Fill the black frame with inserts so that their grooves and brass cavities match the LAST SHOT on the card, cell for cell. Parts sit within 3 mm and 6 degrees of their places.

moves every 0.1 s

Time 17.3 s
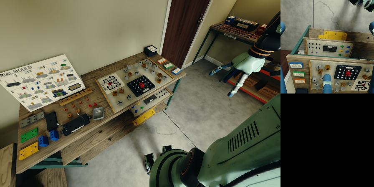C553 R612587333501600500401501484142t500418647i571541647m429541647e559508267

hold
B503499503
B512497510
B523494519
B535490529
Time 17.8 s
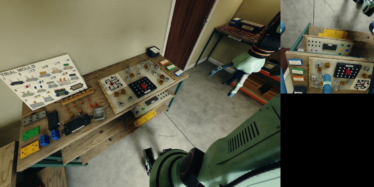C553 R612587333501600500401501484142t500418647i571541647m429541647e559508266

B545488537
B553486544
B558486549
B562485553
B563485553
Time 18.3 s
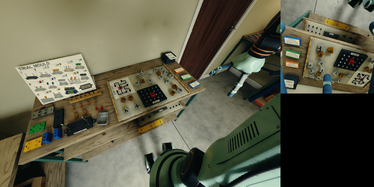C553 R612587333501600500401501483142t500418647i571541647m429541647e559508263

B561485551
B558486549
B553487545
B545488538
B536490530
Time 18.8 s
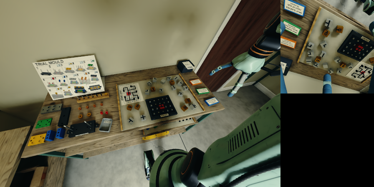C553 R612588333501600500401501483142t500418647i571541647m429541647e559508264

B524494521
B513497511
hold
hold
hold
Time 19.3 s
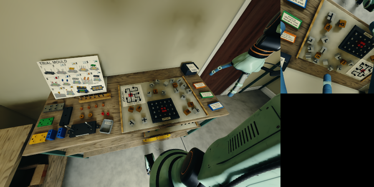C553 R612587333501600500401501483142t500418647i571541647m429541647e559508267

hold
hold
hold
hold
R500504500t500505500i495497500m505497500
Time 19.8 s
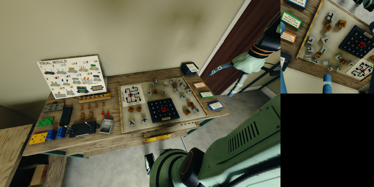C553 R612588333501600500401501483142t500418647i571541647m429541647e559508267

R499508500500499500500t500512500i490494500m510494500
R498516499t500511500i490494500m510494500
R498523499500498500500t500509499i491495499m509495499
R498528499500498500500t500506500i491495500m509495500
R498530498500498500500t500505500i490495500m510495500
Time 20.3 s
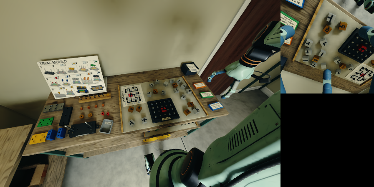C553 R611599333501600500402500481113t500434647i555532647m445532647e560508268

R497532498500498500500t500506500i490494500m510494500
R497531498500498500500t500507500i490494500m510494500
R498531499500497500500t500508500i490494500m510494500
R498532499t500508500i490494500m510494500
R497532499501498500500t500508500i490494500m510494500
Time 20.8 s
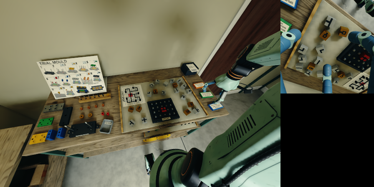C553 R610616332500600500403500476082t500445647i540523647m460523647e563510273

R497531498501497500500t500509500i490494500m510494500
R498531498500497500500t500509500i495497500m505497500
R498531499500498500500t500511500i495497500m505497500
R497531499500498500500t500512500
R497532498500498500500t500504499i493496498m507496498
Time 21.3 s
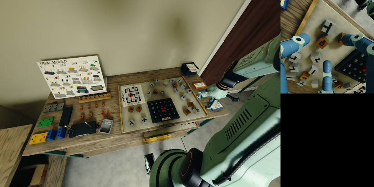C553 R608633331500600500404500472058t500461647i532518647m468518647e568513280

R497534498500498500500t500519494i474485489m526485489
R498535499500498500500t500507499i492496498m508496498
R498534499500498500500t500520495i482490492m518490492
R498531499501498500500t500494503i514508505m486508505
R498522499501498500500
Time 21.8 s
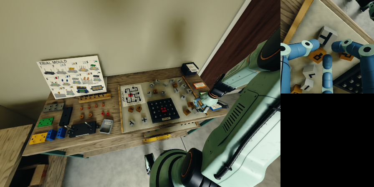C553 R607651331499600500405499468031t500473645i519511643m481511643e574519289

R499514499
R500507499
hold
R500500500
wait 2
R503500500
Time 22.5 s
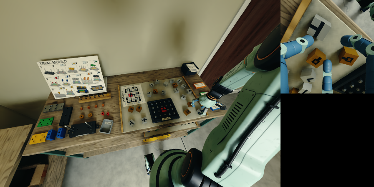C553 R607654331500600500406500467052t500465647i530517646m470517646e575521292

R507501499
R513502498500501500500
R516502497500502500500
R514502497
R509502498
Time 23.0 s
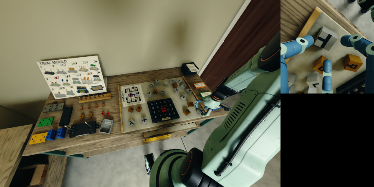C553 R613655330499600500405499469053t500465647i530517646m470517646e579522292

R504501499500501499500
R502500500
R500499500500500500500
hold
R500500500
R500501500
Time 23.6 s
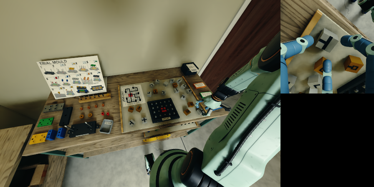C553 R615655329500600500405500469053t500465647i530517646m470517646e579522292

R500504500
R500508500t500506500i495497500m505497500
R500511500t500512500i490494500m510494500
R500511500t500512500i490494500m510494500
R500508500t500512500i490494500m510494500
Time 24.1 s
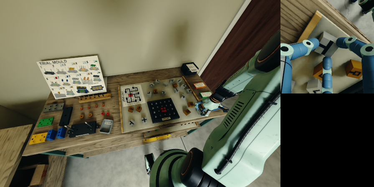C553 R615659329500600500405500469035t500476647i523512647m477512647e581525294

R500505500t500507500i499500500m501500500
Rt500503498i494498497m506498497
Rt500504497i489496495m511496495
Rt500505497i486494494m514494494
Rt500505497
Rm513496495
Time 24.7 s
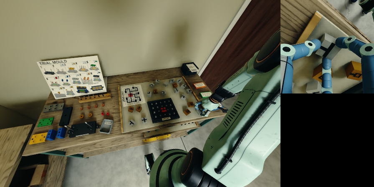C553 R615660329500600500405500469031t500479646i523512646m478511646e581525295

Ri486496495
hold
hold
R500495500i487497495m513497495
R500489500
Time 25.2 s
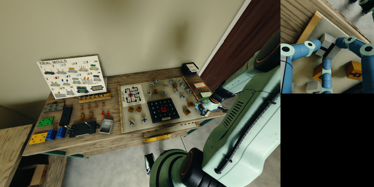C553 R615660329500600500405500469031t500479645i523512646m478512646e581525295

R499481500
R495476501t500504499
R486476502500501500500m514497495
R476479504i486497495
R465486505500502501500t500503499
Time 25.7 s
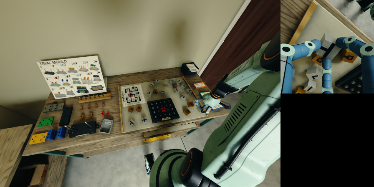C553 R609648330500600500405500470031t500479645i523512646m478512646e573518288

R457493506500503501500m514497495
R453497507499503501500
R452499507499502501500m514498495
R452500507500502501500
R452500507500502501500
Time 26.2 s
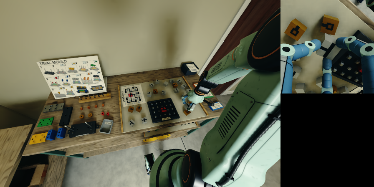C553 R584646334499600500403499475031t500479646i523512646m478512646e562515286

R452500507500502501500
R453500507500503501500t500502499i486498495
R453501507500503501500
R453503506500502501500
R455505506500502502500i485498495
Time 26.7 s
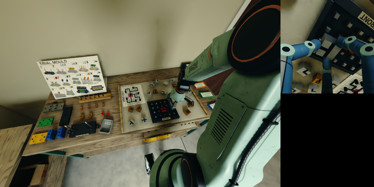C553 R558647338499600500402499479032t500479645i523512646m478512646e553515287

R460506506500502502500
R471505504500502501500
R482503503
R492502501
hold
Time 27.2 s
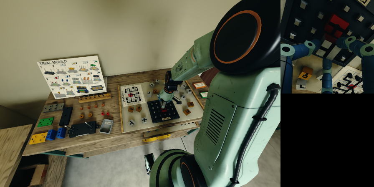C553 R544649340498600500402498482032t500479645i522513646m478512646e548517290

Rt500501500
hold
hold
R501502502
R501504503500499500500
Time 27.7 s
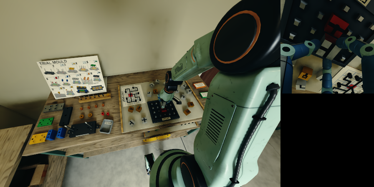C553 R544650341498600500402498482032t500479646i522513646m478512646e548517290

R501506502
R500506500
R500508499
R500509499i489497496m511498496
R501507499t500501500i496499499m504499499
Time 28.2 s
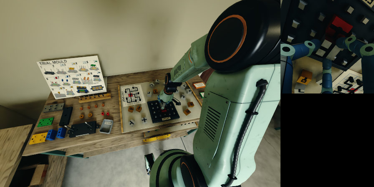C553 R545654341498600500402498481032t500479646i523513647m478512646e548519293

R500503500t500499500i501501500m499501500
R500501500t500497500i503502500m497502500
Rt500494500i504503500m496503500
Rt500488501i509506500m491506500
Ri507505500m494504500
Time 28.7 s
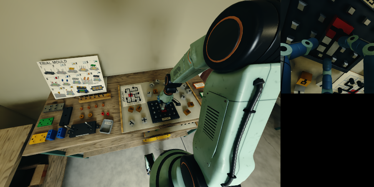C553 R545655341498600500402498481044t500472646i527515647m473516647e548519294

Rt500493500i506504500m497502500
Ri502501500
R500497500
R500493500
R501489502i498499500
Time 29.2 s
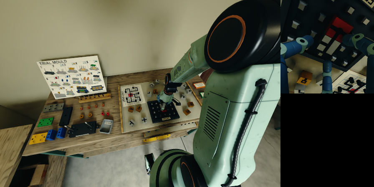C553 R545653341498600500402498481055t500465646i532519647m469518647e548519293

R503487505500499500500
R510489513500497500500
R518493524500494500500
R524498534500492500500
R528500541500491499500
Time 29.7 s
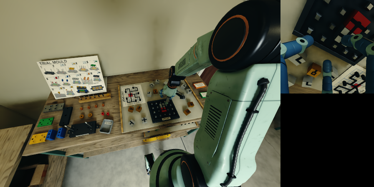C553 R552649350498600500404498473054t500465646i531518647m469518647e551520295

R531500544500491499500
R532500544501491499500
R532501544501491500500
R532501544501491500500
R532501545501491499500
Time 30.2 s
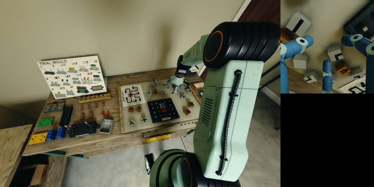C553 R569649374498600499410498457054t500465646i531518647m469518647e559531309

R531500544501491499500
R531502544501491499500
R531505544501491499500
R530509543501491499500
R528513540501492500500
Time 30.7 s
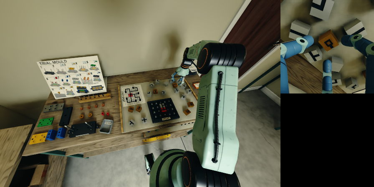C553 R587651398500600499418499442054t500465646i531518647m469518647e567550323

R522513531501493500500
R514510521501495499500
R507505511
R502502504501499500500
hold
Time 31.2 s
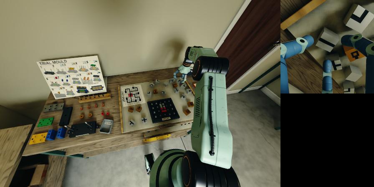C553 R594655408500600499423500436054t500465646i531518647m469518647e572565329

hold
R500501500
R501504499500501500500
R502507498t500505500i495497500m505497500
R502509499t500511500i490494500m511494500
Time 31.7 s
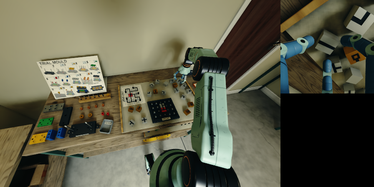C553 R594656407500600500423500436052t500466646i530517647m470517647e572565329

R501510500t500511500i490494500m511494500
R500508500t500512500i489494500m511494500
R500505500t500512500i500500499m500500499
Rt500501499i495498498m505498498
Rt500502497i490496495m510495495
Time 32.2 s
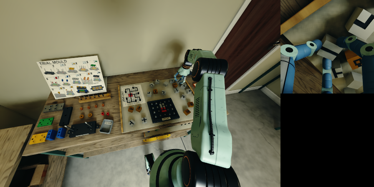C553 R595660407500600500423500436032t500480647i524513647m477512647e572567330

Rt500502497i485493494m516493494
Rt500505497i487494495m513494495
hold
hold
R500495500i487496495
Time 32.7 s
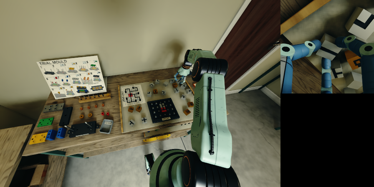C553 R595660407500600500423500436030t500480645i523511646m478510647e572567330

R500489500
R499482499m513496495
R498477496500501500500
R494476488500503500500
R489479478500505500500
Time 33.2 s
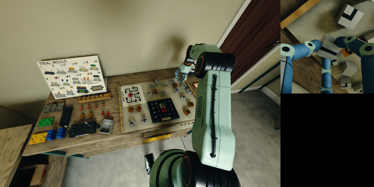C553 R593650404500600500421500439030t500480645i523511646m478510647e571559326

R483485467500507500500
R479493460499508500500
R477497457499508501500
R477499456499508501500
R478499456499508500500
